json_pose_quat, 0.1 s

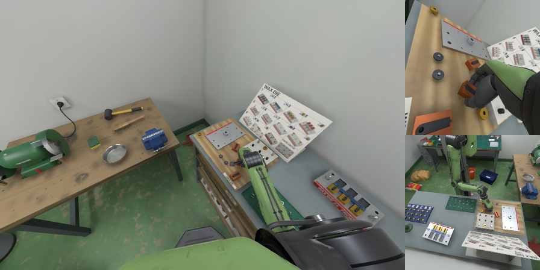R 467 -293 31, -3 -13 -99, 97 -23 0, 35, tips 15 21 124, 24 72 125, 7 72 125, -10 40 66. Base. Camera 126 -12 722, 63 -10 -77, -15 -99 0
{"arm": {"position": [0.467, -0.293, 0.031], "rotation": [0.042, 0.784, 0.618, -0.052], "gripper": 0.035, "thumb": [0.015, 0.021, 0.124], "index": [0.024, 0.072, 0.125], "middle": [0.007, 0.072, 0.125], "ring": [-0.010, 0.040, 0.066]}, "base": [0.000, 0.000, 0.000]}

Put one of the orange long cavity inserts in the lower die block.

{"arm": {"rotation": [0.043, 0.784, 0.617, -0.052], "gripper": 0.016, "thumb": [0.015, 0.024, 0.125], "index": [0.023, 0.066, 0.125], "middle": [0.007, 0.066, 0.125]}}
